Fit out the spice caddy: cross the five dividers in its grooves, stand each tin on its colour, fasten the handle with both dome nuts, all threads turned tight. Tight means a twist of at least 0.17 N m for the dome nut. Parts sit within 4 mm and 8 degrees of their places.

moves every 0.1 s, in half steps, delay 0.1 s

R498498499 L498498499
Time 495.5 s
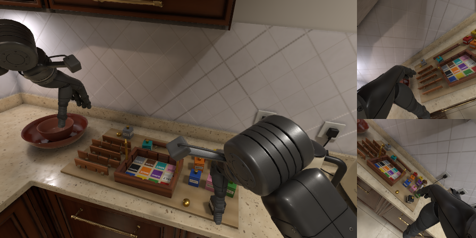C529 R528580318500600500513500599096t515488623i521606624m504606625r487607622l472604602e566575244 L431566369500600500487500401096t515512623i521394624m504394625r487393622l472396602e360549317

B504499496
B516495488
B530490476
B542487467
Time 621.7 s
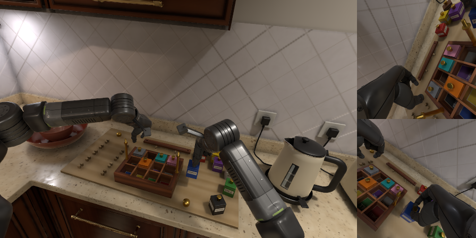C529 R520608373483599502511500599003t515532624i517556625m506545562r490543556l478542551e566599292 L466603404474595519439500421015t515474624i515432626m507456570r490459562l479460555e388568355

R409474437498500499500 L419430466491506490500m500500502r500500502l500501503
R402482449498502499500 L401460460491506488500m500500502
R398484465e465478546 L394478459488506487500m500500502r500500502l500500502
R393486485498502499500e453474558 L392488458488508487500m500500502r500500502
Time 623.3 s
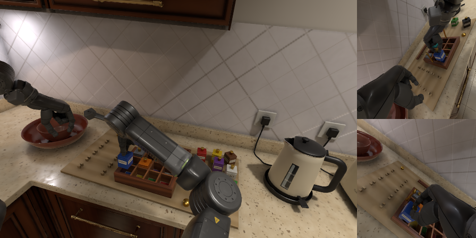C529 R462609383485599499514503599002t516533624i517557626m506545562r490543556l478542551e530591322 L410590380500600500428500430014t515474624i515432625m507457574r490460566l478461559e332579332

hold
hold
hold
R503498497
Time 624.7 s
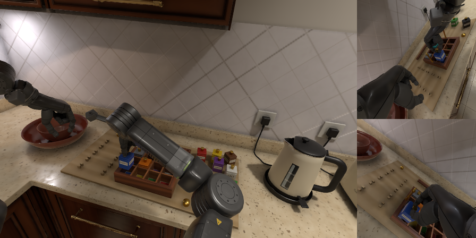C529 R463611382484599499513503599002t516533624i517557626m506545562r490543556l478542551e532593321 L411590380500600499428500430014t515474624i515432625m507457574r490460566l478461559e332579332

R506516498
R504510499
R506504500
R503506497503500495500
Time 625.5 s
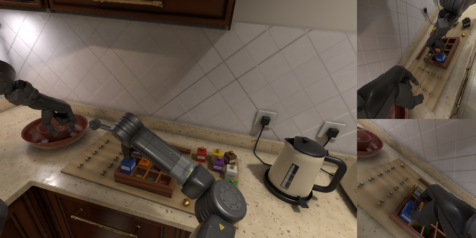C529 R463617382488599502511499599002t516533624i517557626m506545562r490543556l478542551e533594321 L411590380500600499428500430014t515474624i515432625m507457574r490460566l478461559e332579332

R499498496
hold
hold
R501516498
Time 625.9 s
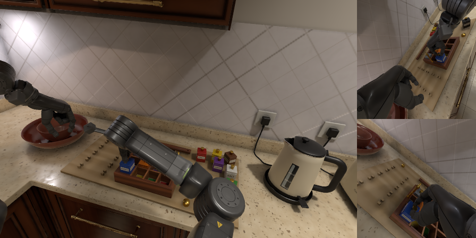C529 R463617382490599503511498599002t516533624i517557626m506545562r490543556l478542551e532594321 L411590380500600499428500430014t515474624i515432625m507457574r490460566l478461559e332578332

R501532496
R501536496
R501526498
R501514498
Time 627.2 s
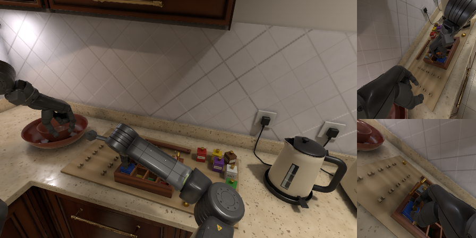C529 R463620382490599503511498599007t516530624i517560626m506545562r490543556l478542551e533597321 L411590380500600499428500430014t515474624i515432625m507457574r490460566l478461559e332578332

R559460528499492498500t500493500i499509499m500497504r500499502l500500503
R583474542499490498500t500496500i499507499m500499504r500498506l500499504
R596488549501490498500t499500500m500499507r500499504l501498506
R600498548501490498500i499500500m500500506r500499507e540498477
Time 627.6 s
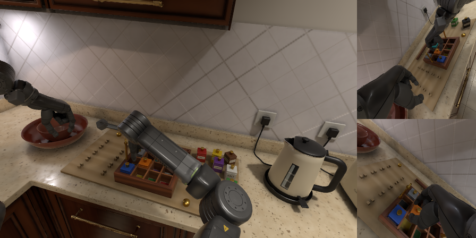C529 R475615389491600502506498600016t516525624i516568625m506544566r490541560l478541554e539595318 L411590380500600499428500430014t515474624i515432625m507457574r490460566l478461559e332578332

R598498544501490498500m500500506r500499505l500500502
R601496540501488496500m500500503r500499503l500500502
R602498533499488496500m500500502r500500502
R607500530501488498500m500500502
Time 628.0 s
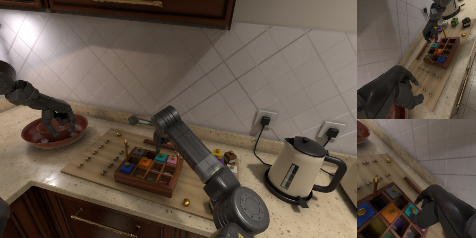C529 R495615398494600502498498600014t515526624i515568625m506543573r490540565l478540558e545594314 L411590380500600499428500430014t515474624i515432625m507457574r490460566l478461559e332578332

R607500524501488498500
R609500515501490498500
R609500507501490496500
R610500502501490496500
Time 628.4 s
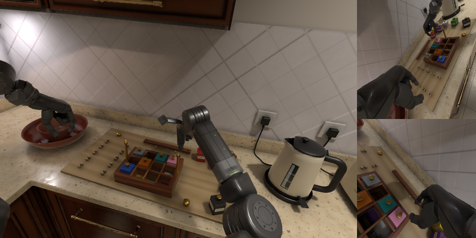C529 R517615403495600501490498599014t515526624i515567625m506543574r490540566l478540559e551595310 L411590380500600499428500430014t515474624i515432625m507457574r490460566l478461559e332578332

R611500496501488496500e525494477
R611500491501488498500
R610500488501490498500
R606508487501490498500 L501498498
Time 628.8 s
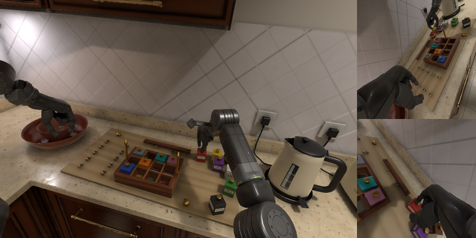C529 R542616402498600501481498598014t515526624i515567625m506543574r490540566l478540559e555594305 L411590380500600499428500430014t515474624i515432625m507457574r490460566l478461559e332578332

R593516486501490498500
R563528490
R530534494499498498500
R506524498499498498500
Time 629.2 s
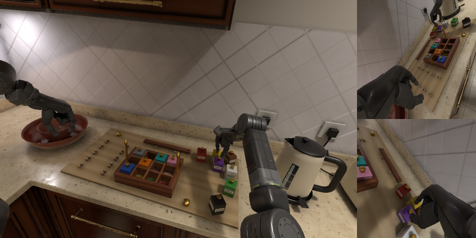C529 R555620401498600502477498597014t515526624i515567625m506543574r490540566l478540559e557596304 L411590380500600499428500430014t515474624i515432625m507457574r490460566l478461559e332578332

hold
hold
hold
R499498496
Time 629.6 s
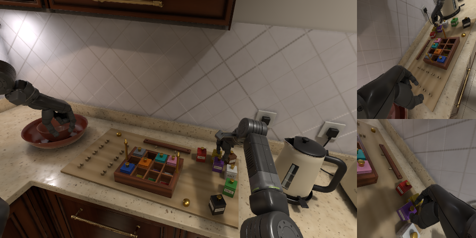C529 R556622401499600501476498597014t515526624i515567625m506543574r490540566l478540559e557597304 L411590380500600499428500430014t515474624i515432625m507457574r490460566l478461559e332578332

hold
hold
R499508498t500504500i500495500
R498518499
R498520499i500495500
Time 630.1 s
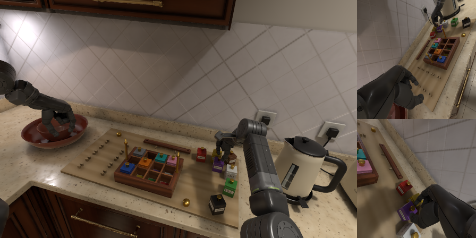C529 R555624401499600501476499597010t515529624i515564625m506543574r490540566l478540559e557598303 L411590380500600499428500430014t515474624i515432625m507457574r490460566l478461559e332578332

R500514500t500503500i501495500
Rt500503500i501495500
Rt500503500i501495500
Rt500503500i500495500
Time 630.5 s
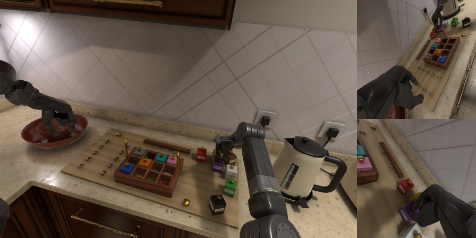C529 R555626401499600501476498597004t515532624i516560626m506543575r490540566l478540559e557599303 L411590380500600499428500430014t515474624i515432625m507457574r490460566l478461559e332578332

Rt500501500i500499499
Rt501504499i501494498m500500499r500500499
R501496496t501510497i502489496m500500497r500500497l501500498
R501476496t501514496i502485495
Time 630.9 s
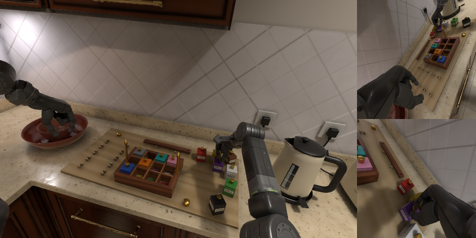C529 R555626401499600501476499597002t515533624i516557625m507543573r490540564l479540558e557599303 L411590380500600499428500430014t515474624i515432625m507457574r490460566l478461559e332578332

R499448498m500500497r500500497l501501497
R492418500m500500497r500500497
R478402502t501514495m500500497l500500498e482440517
R453404508m500500497r500500497l500500498
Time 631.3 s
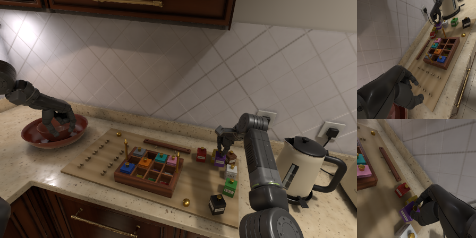C529 R554613401499600501476498597002t515533624i516557625m507544570r490540562l479540556e555592305 L411590380500600499428500430014t515474624i515432625m507457574r490460566l478461559e332578332

R425422513500502500500
R401454516m500500497r500500497l500501498
R390482512
R385496501m500500497r500501497l500501498
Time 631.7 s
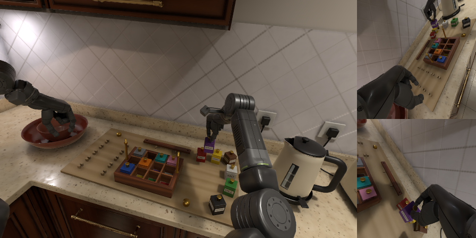C529 R535602404499600501477498597001t515534624i516557625m507544567r491540559l479541553e549586310 L411590380500600499428500430014t515474624i515432625m507457574r490460566l478461559e332578332

R385498489500502500500
R386496474m500500497l500501498e493504504
R388498461m500501498r499501499e497502503
R394498449
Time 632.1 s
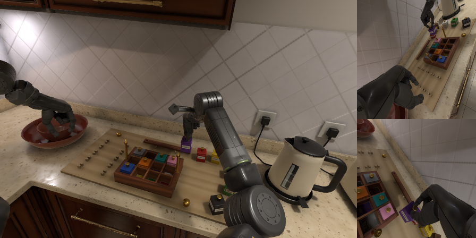C529 R512602400500600502478498597002t515534624i516557625m507544564r490541556l478542551e548587311 L411590380500600499428500430014t515474624i515432625m507457574r490460566l478461559e332578332

R398500444501502502500
R406504440
R416516441
R448530458
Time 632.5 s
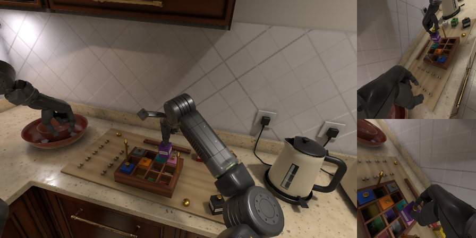C529 R492604389499600502479498598002t515534624i516557625m507545563r490542556l478542551e548589312 L411590380500600499428500430014t515474624i515432625m507457574r490460566l478461559e332578332

R478536479
R498526494
hold
hold
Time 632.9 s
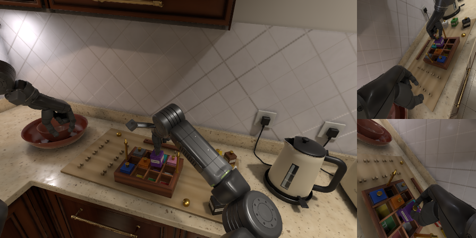C529 R489610387499600502479498598002t515534624i516557625m507545563r490542556l478542551e548593312 L411590380500600499428500430014t515474624i515432625m507457574r490460566l478461559e332578332

hold
hold
hold
R501510498501500498500
R501522498505500497500
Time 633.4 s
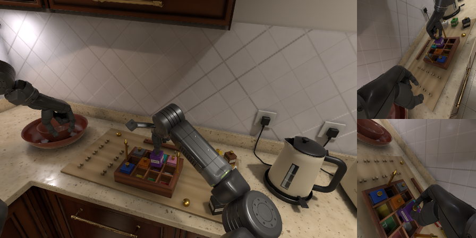C529 R489610387499600502479498598002t515534624i516557625m507545563r490542556l478542551e548593312 L411590380500600499428500430014t515474624i515432625m507457574r490460566l478461559e332578332

R501524496
R501516496
R497508497
R495504495e500498500
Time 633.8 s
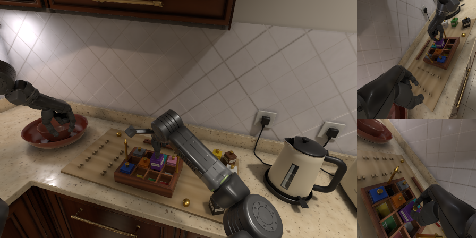C529 R489614387500600504479496598002t515534624i516557625m507545563r490542556l478542551e549595311 L411590380500600499428500430014t515474624i515432625m507457574r490460566l478461559e332578332

R499506496497498505500e503500497
R506508498496500509500
R513510503495500512500
R513510503495500512500
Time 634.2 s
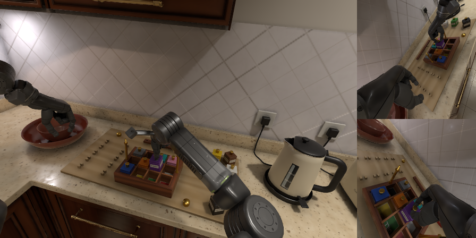C529 R489616387497600502478497598002t515534624i516557625m507545563r490542556l478542551e550596310 L411590380500600499428500430014t515474624i515432625m507457574r490460566l478461559e332578332

R509504502496500507500
R504500499
hold
hold
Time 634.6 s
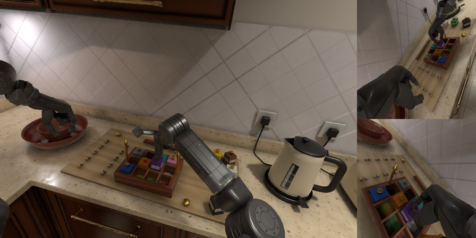C529 R490617387492600499478499598002t515534624i516557625m507545563r490542556l478542551e550597310 L411590380500600499428500430014t515474624i515432625m507457574r490460566l478461559e332578332

hold
R501514498
R501530498
R501536496
